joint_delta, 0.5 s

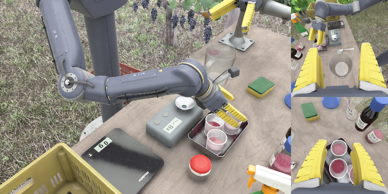R joints 53 28 -43 80 -135 75 -40, 782 -138 977, 46 56 -69, 77 -64 0, 72. L joints 83 43 -83 92 157 -64 132, 608 73 1139, -11 -89 -45, -99 11 2, 110. Camera 946 -769 1595, -47 55 -69, 77 64 -1

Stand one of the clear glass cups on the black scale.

R491472494453501465484499
